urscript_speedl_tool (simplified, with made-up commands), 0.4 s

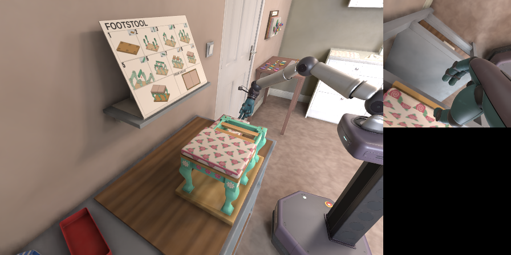R 334 629 1107, -57 26 -78, 13 97 23, 50, tips 15 14 124, 24 79 125, 7 80 125, -10 40 66, -22 39 60. Base. Camera 659, 1 55 84, 100 -1 0

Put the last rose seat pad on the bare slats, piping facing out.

speedl(in_tool([-0.004, -0.011, 0.061, 0.21, -0.05, 0.04]), a=5)
rq_move(120)
set_thumb([0.000, 0.000, 0.000])
set_index([0.000, 0.000, 0.000])
set_middle([0.000, 0.000, 0.000])
set_ring([0.000, 0.000, 0.000])
set_little([0.000, 0.000, 0.000])
set_base([0.000, 0.000, 0.000])
